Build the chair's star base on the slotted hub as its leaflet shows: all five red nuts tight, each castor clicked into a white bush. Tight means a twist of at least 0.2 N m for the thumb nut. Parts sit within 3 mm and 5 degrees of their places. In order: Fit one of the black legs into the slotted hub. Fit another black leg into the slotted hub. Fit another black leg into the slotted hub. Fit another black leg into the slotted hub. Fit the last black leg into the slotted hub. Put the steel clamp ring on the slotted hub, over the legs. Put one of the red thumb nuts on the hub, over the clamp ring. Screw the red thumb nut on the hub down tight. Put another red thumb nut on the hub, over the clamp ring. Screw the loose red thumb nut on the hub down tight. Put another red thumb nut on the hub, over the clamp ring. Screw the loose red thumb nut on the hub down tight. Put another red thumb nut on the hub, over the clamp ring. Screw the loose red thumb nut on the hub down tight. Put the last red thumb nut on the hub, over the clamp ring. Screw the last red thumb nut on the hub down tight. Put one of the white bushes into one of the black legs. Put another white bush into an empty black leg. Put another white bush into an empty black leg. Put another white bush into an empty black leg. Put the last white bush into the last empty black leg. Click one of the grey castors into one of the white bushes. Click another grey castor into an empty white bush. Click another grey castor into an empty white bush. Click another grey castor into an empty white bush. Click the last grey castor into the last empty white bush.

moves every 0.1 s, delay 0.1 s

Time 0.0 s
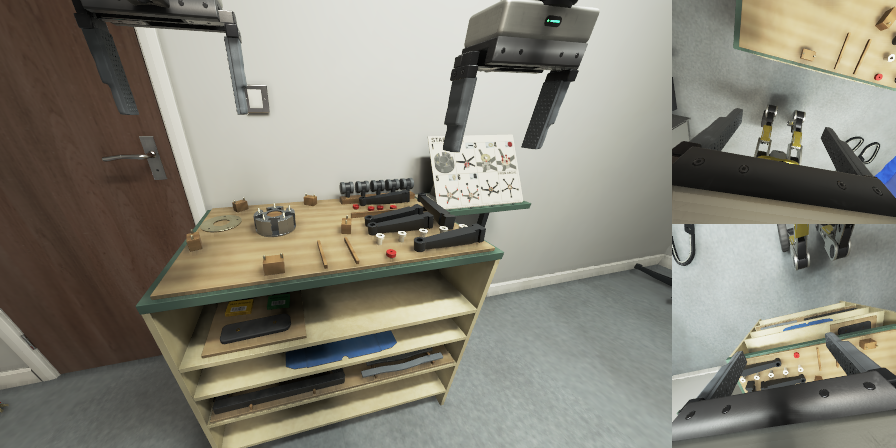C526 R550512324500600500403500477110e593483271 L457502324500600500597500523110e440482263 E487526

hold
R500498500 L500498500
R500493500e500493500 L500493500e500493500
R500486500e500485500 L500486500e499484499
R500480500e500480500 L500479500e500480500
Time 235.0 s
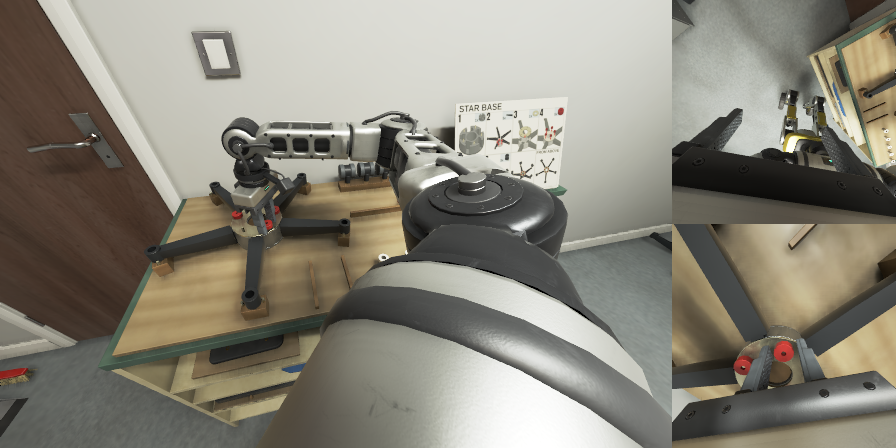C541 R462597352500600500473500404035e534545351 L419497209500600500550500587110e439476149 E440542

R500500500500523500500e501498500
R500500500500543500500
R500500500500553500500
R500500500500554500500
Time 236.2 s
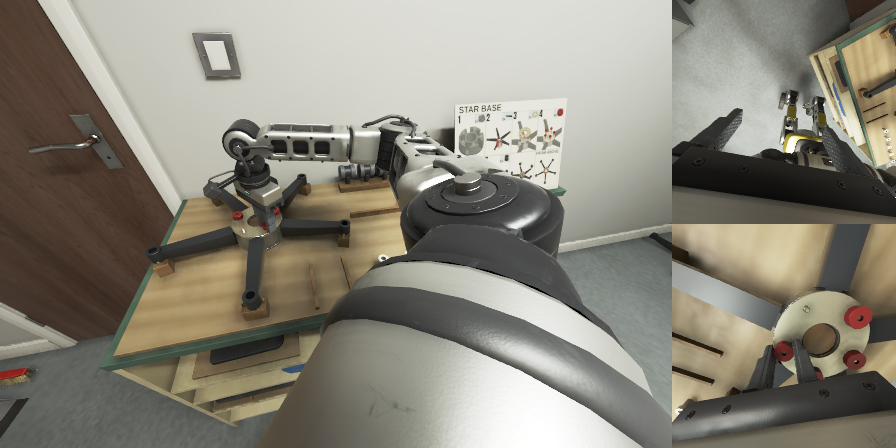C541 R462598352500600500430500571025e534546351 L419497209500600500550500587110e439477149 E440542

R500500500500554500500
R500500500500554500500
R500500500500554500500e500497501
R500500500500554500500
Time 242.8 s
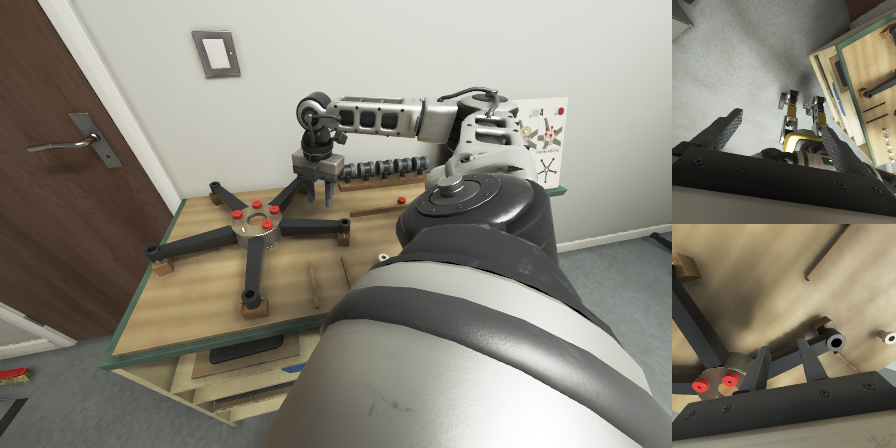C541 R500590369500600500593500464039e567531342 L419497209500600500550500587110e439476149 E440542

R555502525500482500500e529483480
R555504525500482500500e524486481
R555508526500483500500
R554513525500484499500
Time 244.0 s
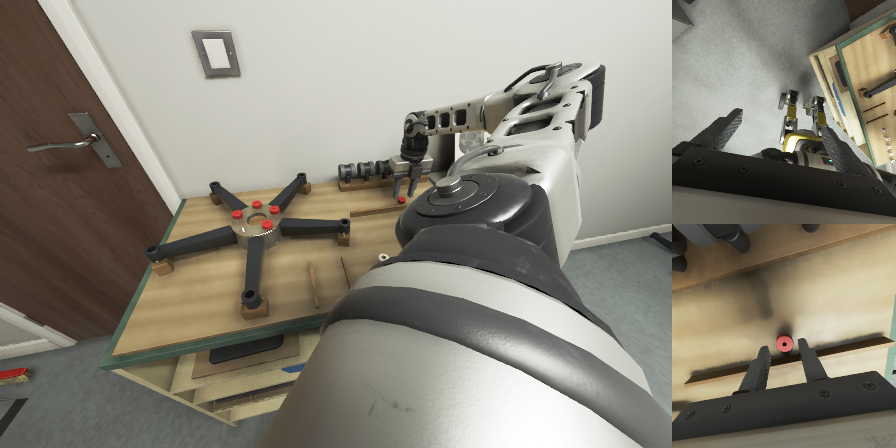C541 R558606396500600500598500519039e579524332 L419496209500600500550500587110e439476149 E440542

R500500500
hold
hold
hold
R499505500
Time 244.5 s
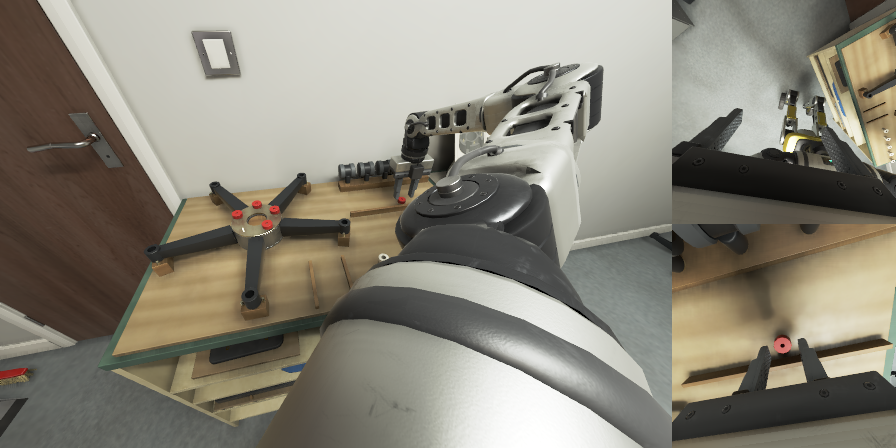C541 R558606396500600500598500520039e579524332 L419496209500600500550500587110e439476149 E440542

R498510499501500500500
R499511499
R500509500
R500507500
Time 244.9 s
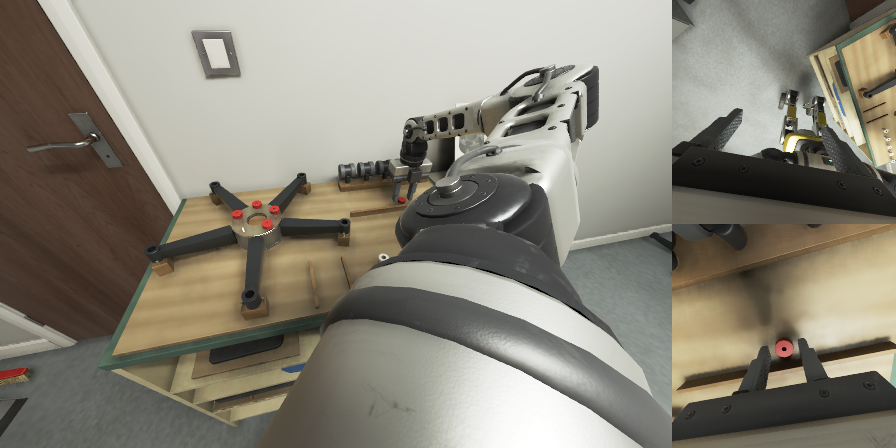C541 R558609395500600500598500520039e578525333 L419496209500600500550500587110e439476149 E440542

R500505500
hold
hold
R500500500500500500461
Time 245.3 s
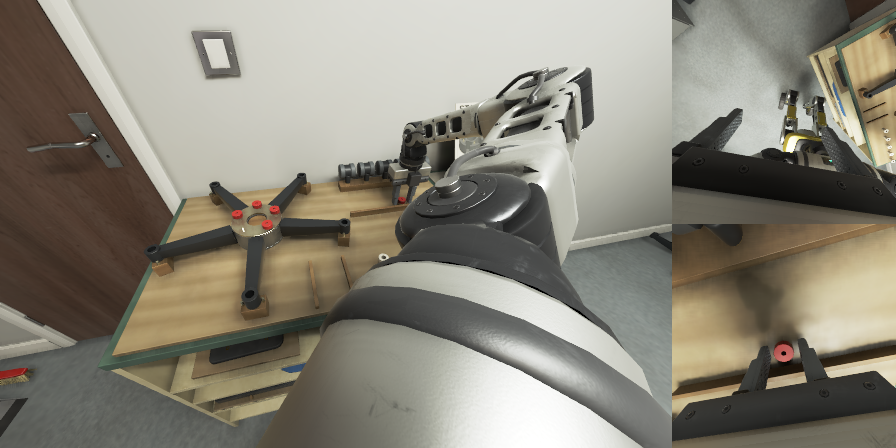C541 R558611396500600500598500520039e578525333 L419496209500600500550500587110e439476149 E440542

hold
hold
hold
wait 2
R499491500e504500496
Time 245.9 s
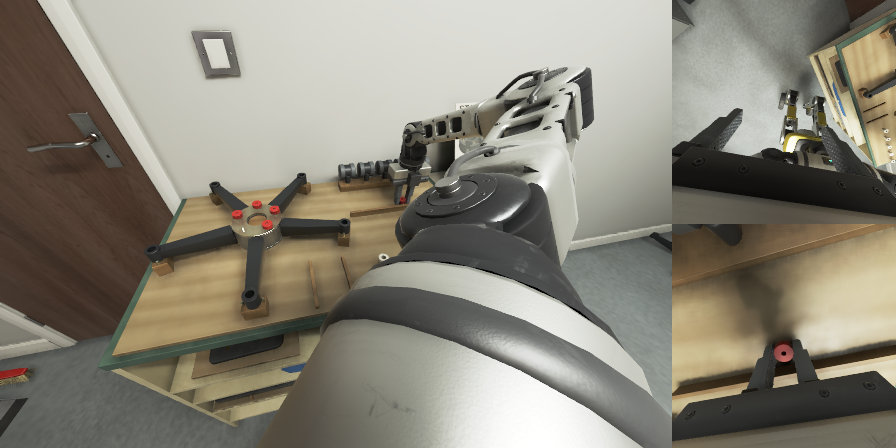C541 R558611396500600500598500520025e578525333 L419496209500600500550500587110e439476149 E440542

R498480500500498500500e506499495
R492468497500488500500
R484460493500477500500
R473458489499466500500
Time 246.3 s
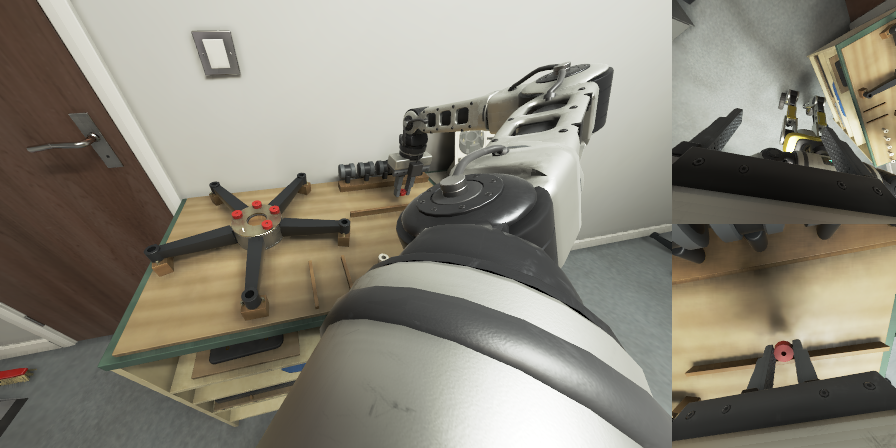C541 R555601395500600501595500532025e580524331 L419496209500600500550500587110e439476149 E440542

R464462486499457500500
R458473483500453500500
R453483481500451500500e495506506
R449489480499450500500e491512511
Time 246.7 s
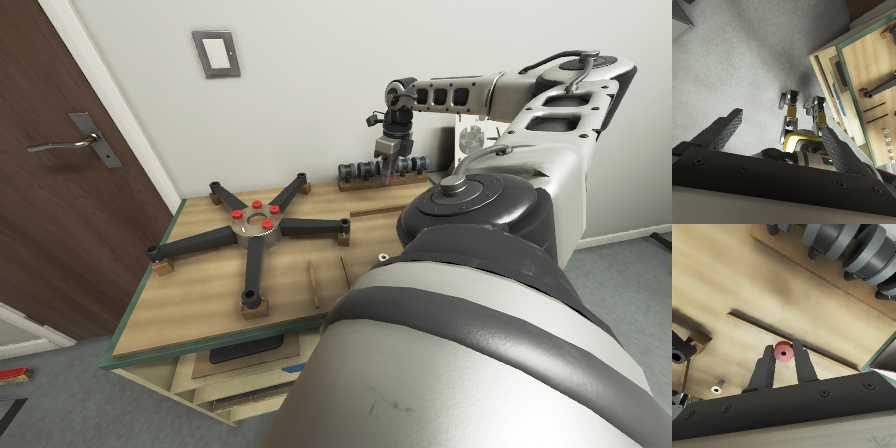C541 R539586388500600501556499583025e581521330 L419496209500600500550500587110e439476149 E440542

R448492479499450500500
R448495479499450500500
R448498479500450500500
R447499479500450500500
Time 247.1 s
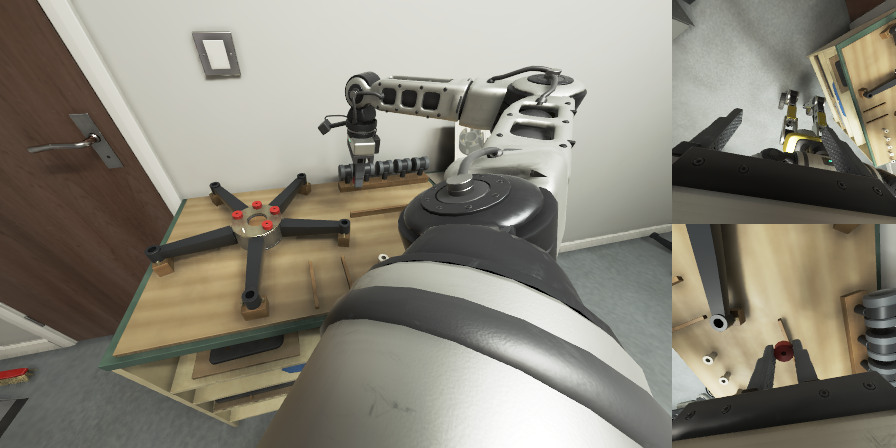C541 R516583379500600500482500598025e576527336 L419497209500600500550500587110e439476149 E440542

R447499478499450500500
R447500478499451500500
R447501479500451500500
R448502479500450501500
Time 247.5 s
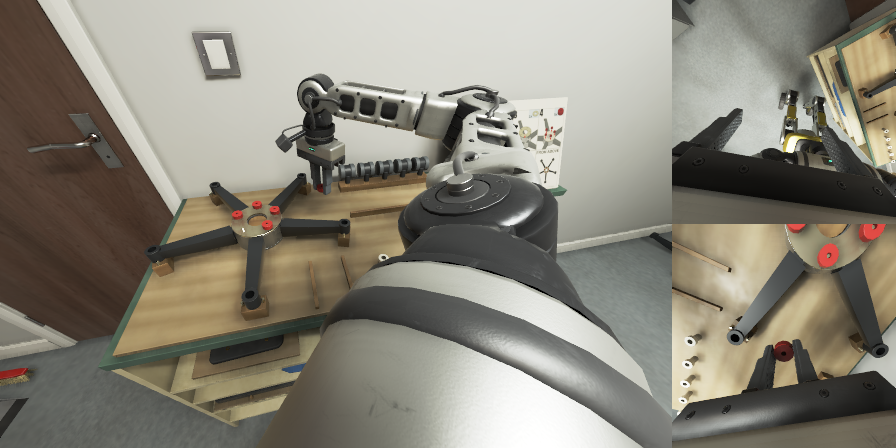C541 R493583370501600500419501559025e562534344 L419497209500600500550500587110e439476149 E440542

R449503479499450501500
R449503480500450500500
R450505480500450500500e451511507
R451508480500450500500
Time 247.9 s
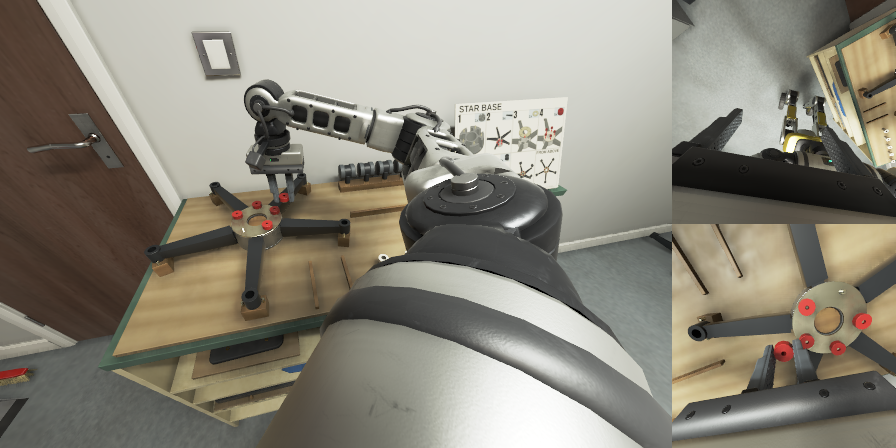C541 R470585361501600500401501486025e543543350 L419497209500600500550500587110e439476149 E440542

R453509481500451501500
R458512483500453501500
R464513485500457501500
R474512489500467501500
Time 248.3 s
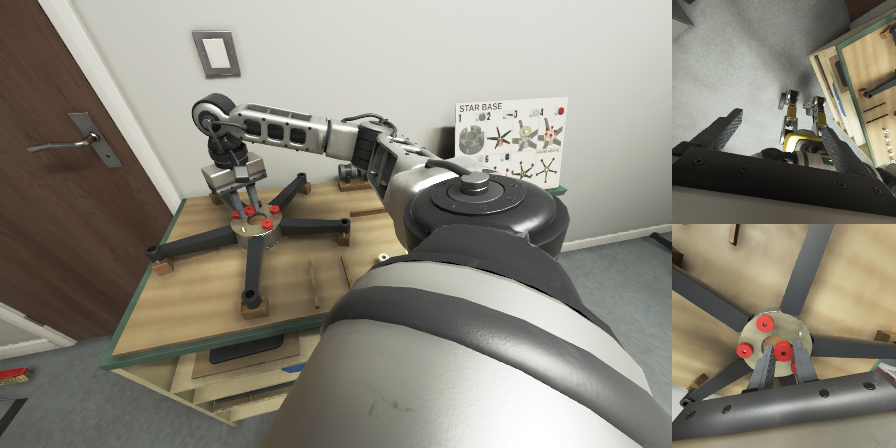C541 R451589353501600500435500424025e523546350 L419496209500600500550500587110e439476149 E440542

R484510494500479500500
R493506497500489500500
hold
hold
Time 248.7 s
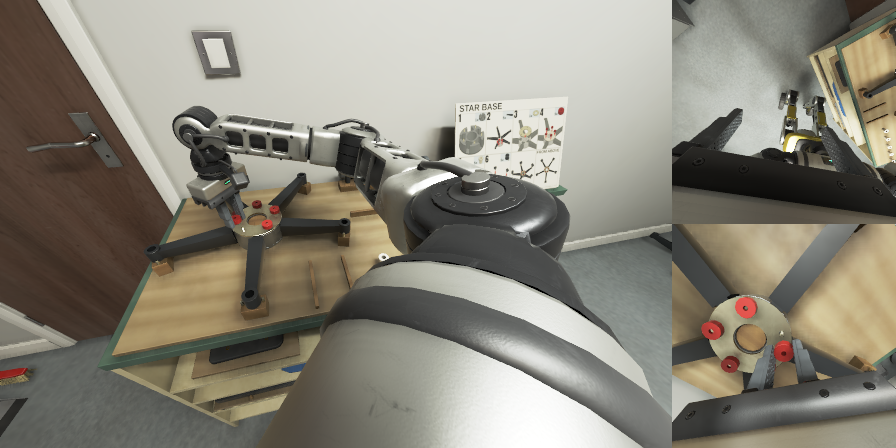C541 R444592350500600500459500409025e516548349 L419496209500600500550500587110e439476149 E440542

hold
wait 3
R503501499501500499500
R506501498
R507501497501500499500
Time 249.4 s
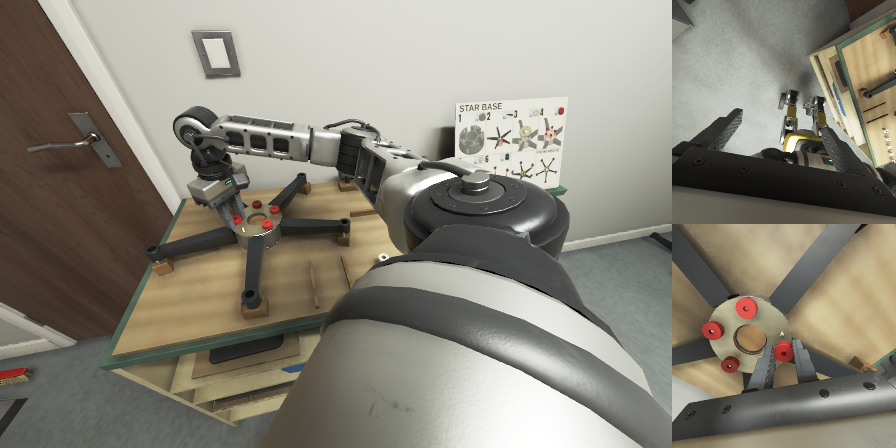C541 R445592350501600500459501409025e516548349 L419496209500600500550500587110e439476149 E440542

R507502497
R504503498
R501504499
R500505500
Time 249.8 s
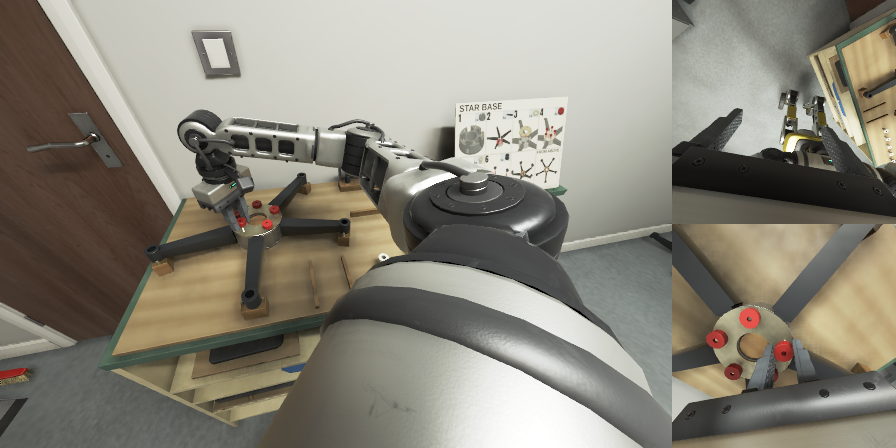C541 R448593349502600501459502409025e518548349 L419496209500600500550500587110e439476149 E440542

R500505500
R500503500
R500502500
hold
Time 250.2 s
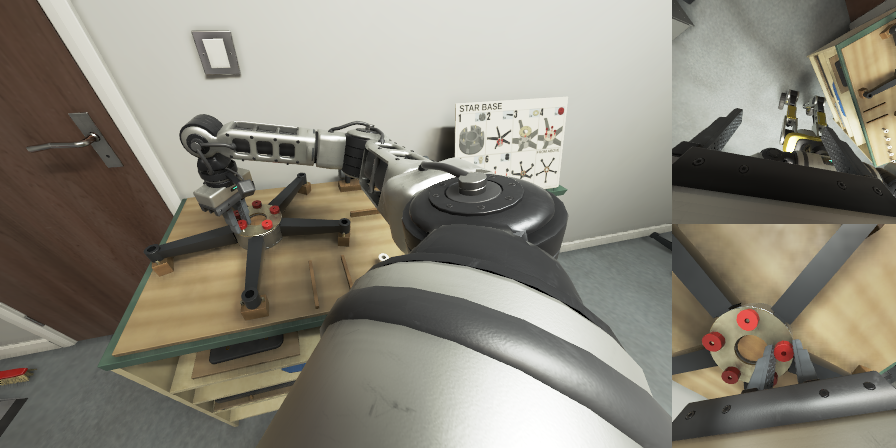C541 R448595349502600501459502409025e518549349 L419496209500600500550500587110e439476149 E440542

hold
R500500500
hold
R500500500500504500500
R500503500499524501500
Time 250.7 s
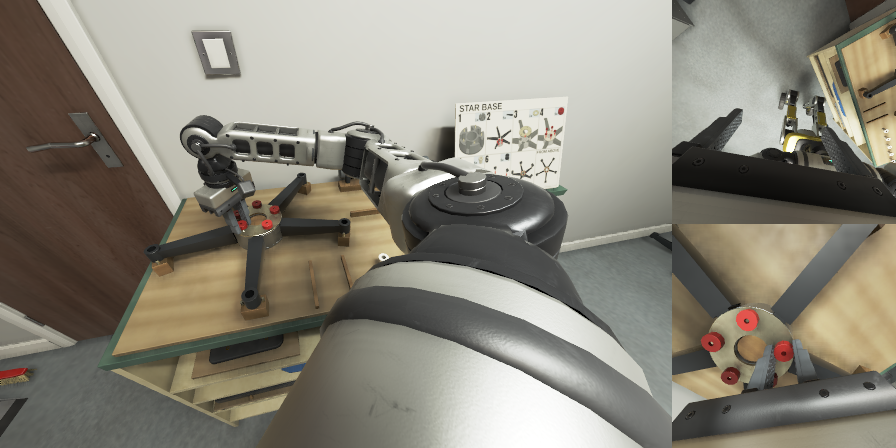C541 R448595349502600501458502409025e518549349 L419496209500600500550500587110e439476149 E440542

R500505500499546502500
R501503500500555502500
R501501500500557501500
R501501500499557500500
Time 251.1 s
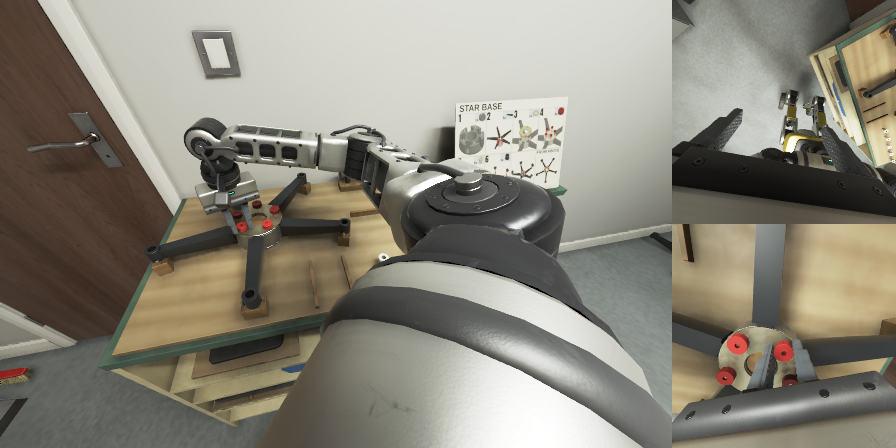C541 R448596349500600500406500465025e519551349 L419496209500600500550500587110e439476149 E440542

R500501500499557500500
R500501500500557500500
R500501500500557500500
R500501499500557500500
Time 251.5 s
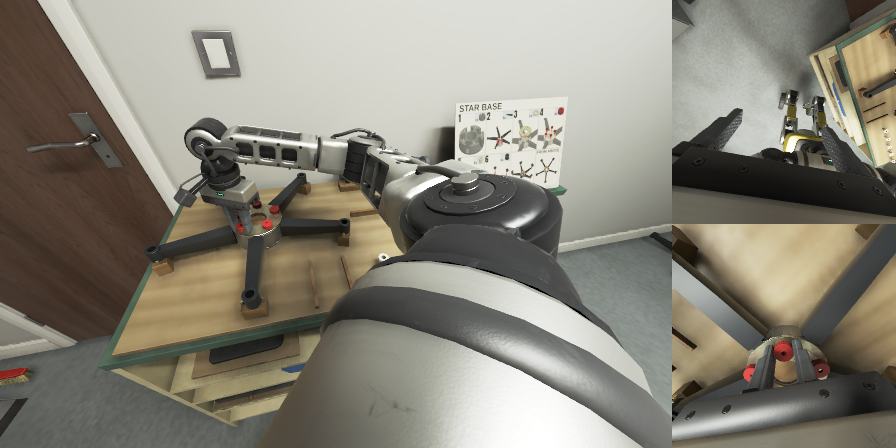C541 R448596349500600500408500539025e519552349 L419496209500600500550500587110e439476149 E440542

R500501499500558500500
R500501499500557500500
R500501499500557500500
R499501500500557500500
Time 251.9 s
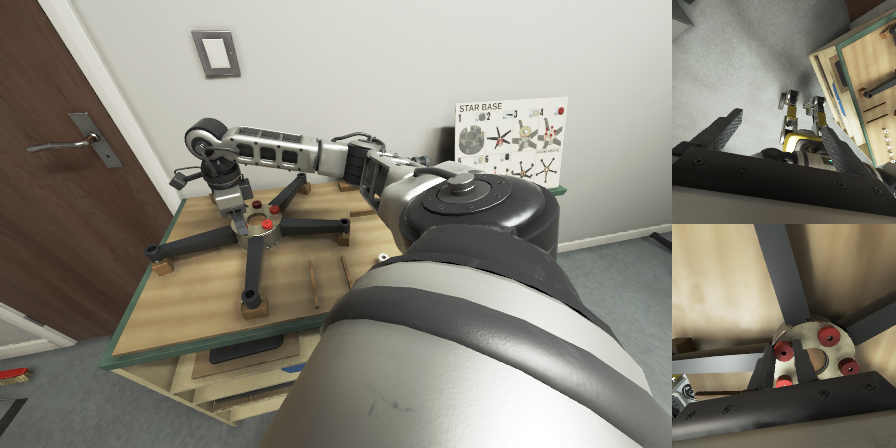C541 R448597349500600500470500595025e519553348 L419496209500600500550500587110e439476149 E440542

R499501500500557500500
R499501500500557500500
R499501500500557500500
R499501500500558500500
